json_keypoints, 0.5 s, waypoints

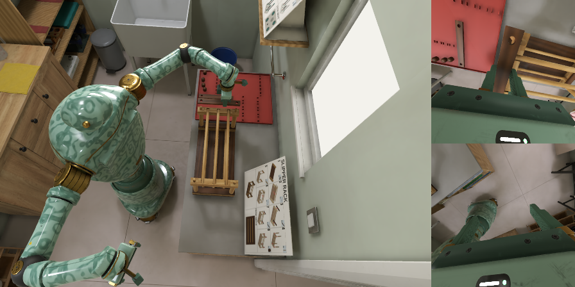R 404 -424 310, 0 0 -100, 0 -100 0, 110. L 485 398 258, 0 0 -100, 30 -95 0, 29. Base. Camera 660 -317 1297, -12 41 -90, 94 35 3
{"right": {"points": [404.0, -424.0, 429.8, 403.6, -358.7, 310.0, 403.7, -488.7, 309.7]}, "left": {"points": [485.4, 398.3, 378.3, 492.6, 375.0, 258.3, 477.9, 421.5, 258.3]}, "base": [0.0, 0.0, 0.000]}

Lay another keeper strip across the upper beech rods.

{"right": {"points": [403.8, -423.9, 429.8, 403.5, -358.7, 309.9, 403.6, -488.7, 309.7]}, "left": {"points": [491.1, 375.7, 375.2, 493.8, 365.9, 255.2, 487.7, 385.4, 255.2]}}
